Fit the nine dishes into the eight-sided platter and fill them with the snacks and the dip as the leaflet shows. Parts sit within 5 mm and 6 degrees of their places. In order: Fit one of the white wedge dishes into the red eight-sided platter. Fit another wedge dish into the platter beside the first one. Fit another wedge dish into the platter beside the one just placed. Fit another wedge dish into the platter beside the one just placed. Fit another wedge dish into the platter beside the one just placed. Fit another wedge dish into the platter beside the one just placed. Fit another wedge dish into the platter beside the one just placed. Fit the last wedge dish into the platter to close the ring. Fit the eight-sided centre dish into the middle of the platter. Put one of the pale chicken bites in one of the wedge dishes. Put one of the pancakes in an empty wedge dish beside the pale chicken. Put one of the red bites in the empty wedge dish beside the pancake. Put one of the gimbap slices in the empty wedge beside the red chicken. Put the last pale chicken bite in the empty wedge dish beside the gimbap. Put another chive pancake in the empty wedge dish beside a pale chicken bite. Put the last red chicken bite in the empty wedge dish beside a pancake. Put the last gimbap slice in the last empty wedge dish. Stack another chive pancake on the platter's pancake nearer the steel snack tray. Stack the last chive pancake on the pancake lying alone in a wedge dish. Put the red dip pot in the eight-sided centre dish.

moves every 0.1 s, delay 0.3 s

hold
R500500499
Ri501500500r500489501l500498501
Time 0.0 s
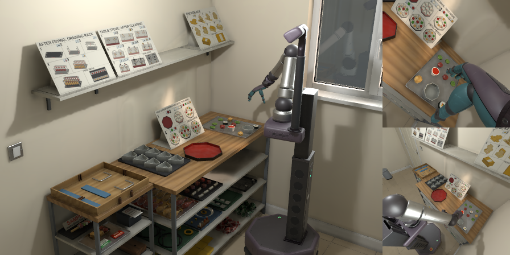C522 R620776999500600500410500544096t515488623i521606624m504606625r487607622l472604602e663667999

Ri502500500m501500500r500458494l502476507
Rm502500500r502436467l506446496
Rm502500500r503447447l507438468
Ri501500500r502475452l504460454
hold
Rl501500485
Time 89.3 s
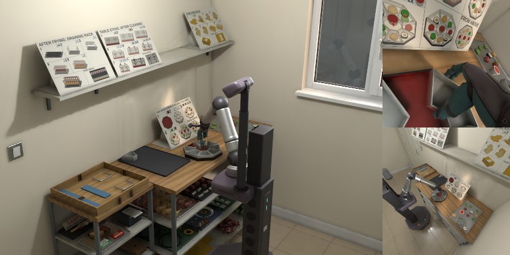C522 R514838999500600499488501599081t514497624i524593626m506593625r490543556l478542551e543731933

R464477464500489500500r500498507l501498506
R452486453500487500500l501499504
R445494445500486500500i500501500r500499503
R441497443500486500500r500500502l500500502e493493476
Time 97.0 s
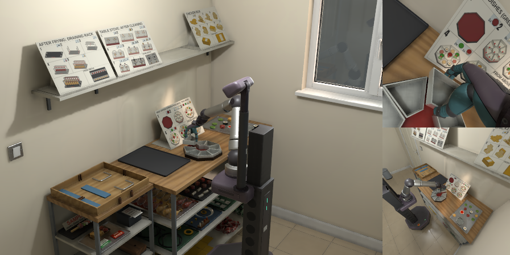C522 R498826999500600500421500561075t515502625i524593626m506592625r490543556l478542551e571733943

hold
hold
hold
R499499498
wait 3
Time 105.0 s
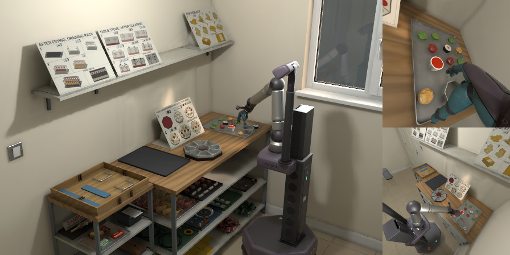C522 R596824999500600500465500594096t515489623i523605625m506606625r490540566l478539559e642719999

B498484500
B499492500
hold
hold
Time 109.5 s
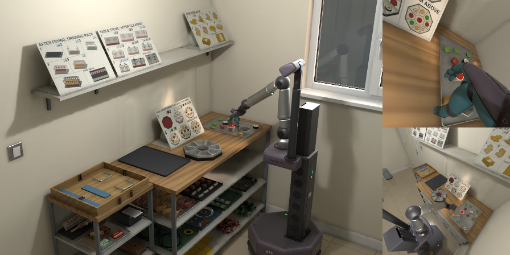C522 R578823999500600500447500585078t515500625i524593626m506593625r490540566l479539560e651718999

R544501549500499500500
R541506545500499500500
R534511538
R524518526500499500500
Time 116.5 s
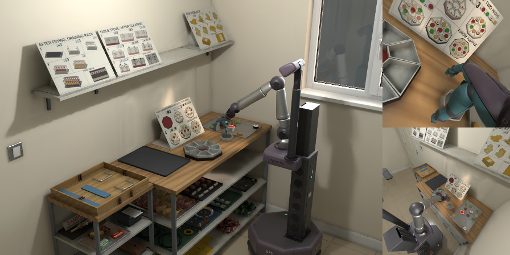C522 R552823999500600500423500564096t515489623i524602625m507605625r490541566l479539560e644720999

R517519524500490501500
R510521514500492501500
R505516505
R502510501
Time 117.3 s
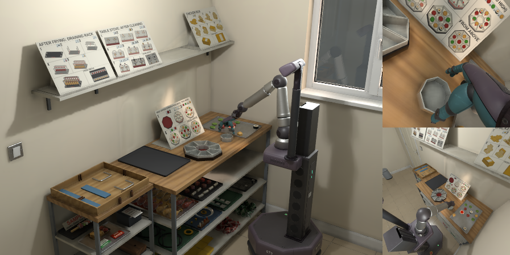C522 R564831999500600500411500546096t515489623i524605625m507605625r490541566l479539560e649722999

R502512499500498499500
R502518499500497499500
R502520499
R502517499
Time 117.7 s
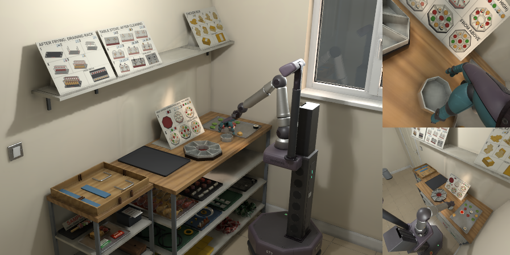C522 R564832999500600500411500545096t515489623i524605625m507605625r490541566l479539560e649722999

R502514499
hold
R501504500
R501501500
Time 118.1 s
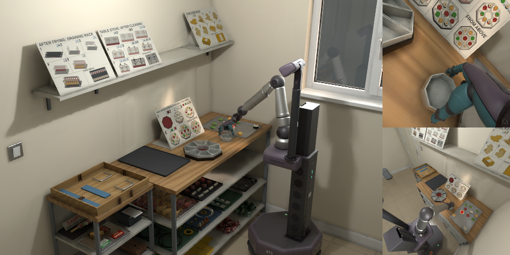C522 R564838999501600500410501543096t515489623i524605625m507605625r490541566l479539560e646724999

hold
hold
Rt500509501i500495501m500494500
Rt500515501i500488501m500487500
Ri500488500
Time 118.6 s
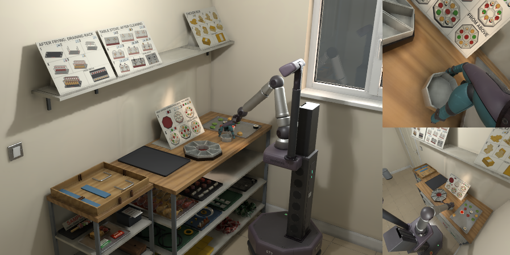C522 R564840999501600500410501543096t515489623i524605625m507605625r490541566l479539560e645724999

Rt500501500i500501500m500500501
Rt500509502i499499501m500498500r500500499l500500499
Rt500518502i499493502m500492500r500500497l500500497
Rt500524502i499488502m499488500l501500497
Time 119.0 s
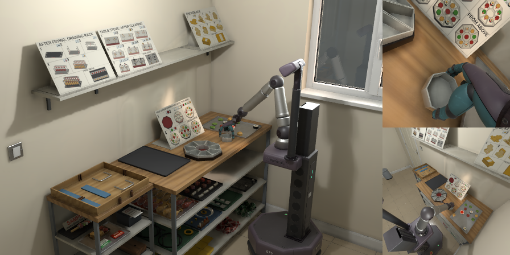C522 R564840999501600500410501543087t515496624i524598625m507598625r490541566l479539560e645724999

Rr500500497
Rt501524501i500488502m500488500r500500497l501501498
Rl500500498
Rr500500497l500500498
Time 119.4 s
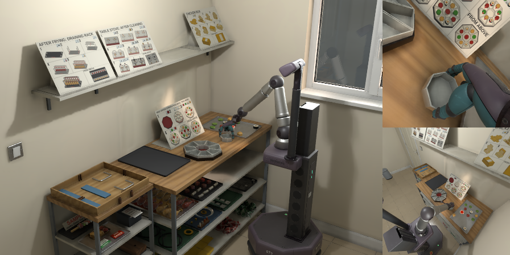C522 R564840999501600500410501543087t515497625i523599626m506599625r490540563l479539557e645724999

Rr500500497l500500498
hold
R501494500i499488502r500501497l500501498
R501484500
R500471498500499501500
R497458495500497501500r500501498l500501498
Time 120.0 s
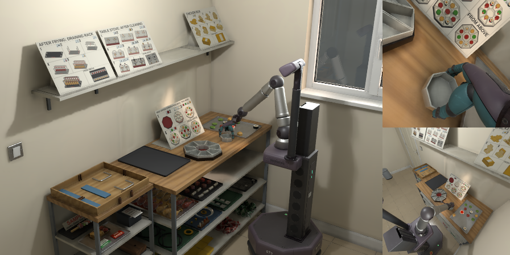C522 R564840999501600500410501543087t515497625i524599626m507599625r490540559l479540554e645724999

R488456484500493500500
R473464467500489500500
R460478451500485500500
R452489441500483500500
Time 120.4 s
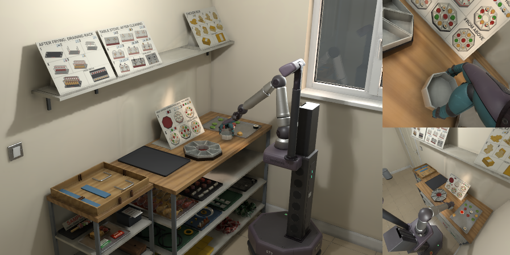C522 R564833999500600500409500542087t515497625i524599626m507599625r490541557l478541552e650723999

R450496437500482500500
R449498436500482501500
R449498436500482501500
R449499437500483501500
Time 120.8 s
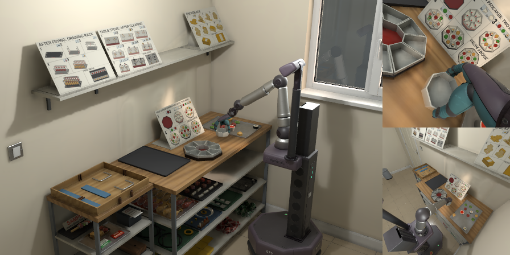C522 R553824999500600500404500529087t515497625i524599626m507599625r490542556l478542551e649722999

R452499439499483501500
R455499443499485501500
R460500450499486501500
R466502457500488501500
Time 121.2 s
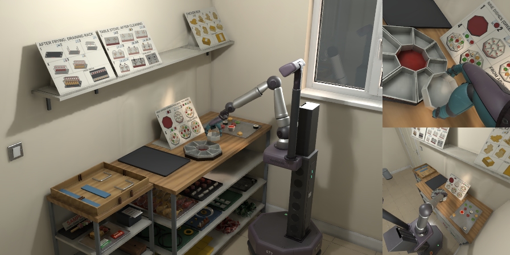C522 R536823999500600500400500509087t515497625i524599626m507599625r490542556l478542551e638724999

R474506466500491501500
R482510476500493500500
R490510485
R495507493
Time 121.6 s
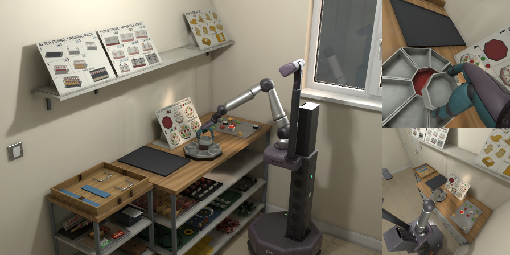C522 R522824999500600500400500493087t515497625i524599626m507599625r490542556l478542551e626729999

hold
R501500500500500501500
hold
hold
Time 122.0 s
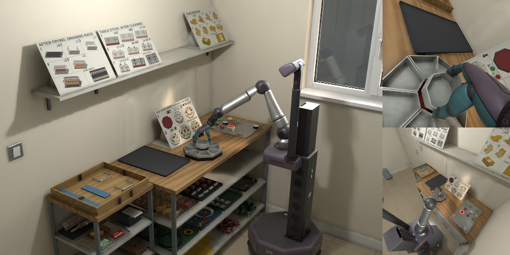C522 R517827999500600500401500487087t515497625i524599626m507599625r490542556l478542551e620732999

hold
R502501500
R504503500499500499500
R504504501
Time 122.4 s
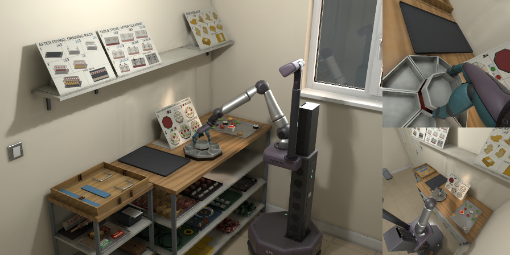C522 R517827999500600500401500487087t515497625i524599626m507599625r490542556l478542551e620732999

R504505501499501499500
R502505501
R502505500
R501506500
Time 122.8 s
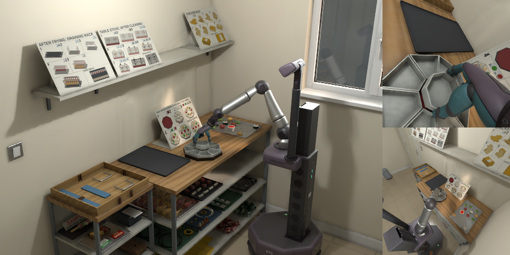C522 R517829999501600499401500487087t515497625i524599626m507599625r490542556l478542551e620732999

R501506500
R501506500
R501506500
R502506500
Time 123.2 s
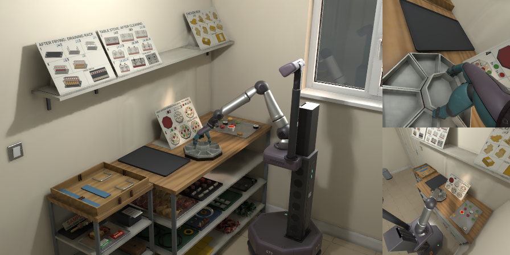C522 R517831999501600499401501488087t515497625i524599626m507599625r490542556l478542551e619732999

R502507500
R501506500
R501506500
R501505501
